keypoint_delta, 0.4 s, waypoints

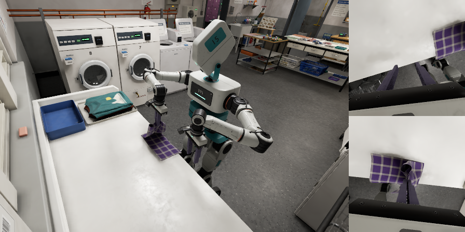R -70 734 961, -6 100 7, -58 -9 81, 3. L 141 729 681, 0 100 1, -44 0 90, 61. Base. Camera 1731, 3 57 82, 100 -6 0

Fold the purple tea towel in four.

R522532469502500496497499504 L500500501500501499500501499
